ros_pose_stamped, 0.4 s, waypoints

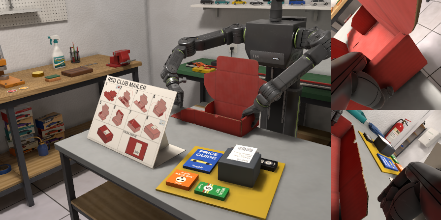R 646 -172 88, 18 29 -94, 51 79 34, 0, tips 18 37 68, 14 40 105, 5 37 62, -8 34 56, -19 32 50. L 521 140 25, 0 6 -100, 3 100 6, 3, tips 13 -37 101, 13 -52 104, 4 -53 103, -10 -52 102, -23 -52 92. Base. Camera 1793 797 645, -68 -64 -36, -67 74 -4
right_pose: {position: {x: 0.6456, y: -0.1720, z: 0.0879}, orientation: {x: 0.277, y: 0.945, z: 0.166, w: 0.047}}
right_gripper: {position: 0.0000}
right_thumb: {thumb_x: 0.0176, thumb_y: 0.0371, thumb_z: 0.0676}
right_index: {index_x: 0.0144, index_y: 0.0403, index_z: 0.1047}
right_middle: {middle_x: 0.0054, middle_y: 0.0369, middle_z: 0.0622}
right_ring: {ring_x: -0.0082, ring_y: 0.0339, ring_z: 0.0556}
right_little: {little_x: -0.0187, little_y: 0.0324, little_z: 0.0504}
left_pose: {position: {x: 0.5213, y: 0.1402, z: 0.0250}, orientation: {x: 0.014, y: 0.999, z: 0.031, w: 0.001}}
left_gripper: {position: 0.0032}
left_thumb: {thumb_x: 0.0128, thumb_y: -0.0369, thumb_z: 0.1005}
left_index: {index_x: 0.0132, index_y: -0.0525, index_z: 0.1042}
left_middle: {middle_x: 0.0037, middle_y: -0.0529, middle_z: 0.1030}
left_ring: {ring_x: -0.0097, ring_y: -0.0523, ring_z: 0.1019}
left_little: {little_x: -0.0228, little_y: -0.0520, little_z: 0.0920}
base: {forward: 0.0000, left: 0.0000, turn_left: 0.000}

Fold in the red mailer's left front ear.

right_pose: {position: {x: 0.6078, y: -0.1742, z: 0.0498}, orientation: {x: 0.271, y: 0.944, z: 0.180, w: 0.050}}
right_thumb: {thumb_x: 0.0173, thumb_y: 0.0368, thumb_z: 0.0674}
right_index: {index_x: 0.0145, index_y: 0.0408, index_z: 0.1048}
right_middle: {middle_x: 0.0055, middle_y: 0.0368, middle_z: 0.0627}
right_ring: {ring_x: -0.0081, ring_y: 0.0337, ring_z: 0.0564}
right_little: {little_x: -0.0186, little_y: 0.0320, little_z: 0.0509}
left_pose: {position: {x: 0.5219, y: 0.1402, z: 0.0194}, orientation: {x: 0.012, y: 0.999, z: 0.034, w: -0.001}}
left_gripper: {position: 0.0000}
left_thumb: {thumb_x: 0.0184, thumb_y: -0.0649, thumb_z: 0.0809}
left_index: {index_x: 0.0166, index_y: -0.0338, index_z: 0.0966}
left_middle: {middle_x: 0.0042, middle_y: -0.0471, middle_z: 0.1010}
left_ring: {ring_x: -0.0098, ring_y: -0.0490, ring_z: 0.1005}
left_little: {little_x: -0.0227, little_y: -0.0518, little_z: 0.0919}
